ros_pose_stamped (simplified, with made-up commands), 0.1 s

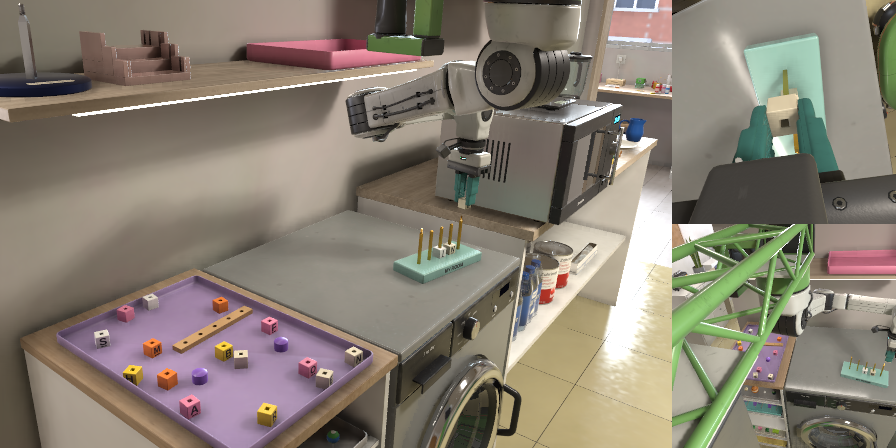R 619 -393 164, 0 0 -100, -99 12 0, 23. Base. Camera -88 896 624, 62 -70 -35, -74 -67 3
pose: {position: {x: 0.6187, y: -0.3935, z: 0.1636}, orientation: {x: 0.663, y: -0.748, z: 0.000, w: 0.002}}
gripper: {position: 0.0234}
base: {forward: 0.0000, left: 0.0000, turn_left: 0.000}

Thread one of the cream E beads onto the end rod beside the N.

pose: {position: {x: 0.6192, y: -0.3917, z: 0.1620}, orientation: {x: 0.664, y: -0.748, z: 0.000, w: 0.002}}
gripper: {position: 0.0144}
base: {forward: 0.0001, left: 0.0000, turn_left: 0.000}
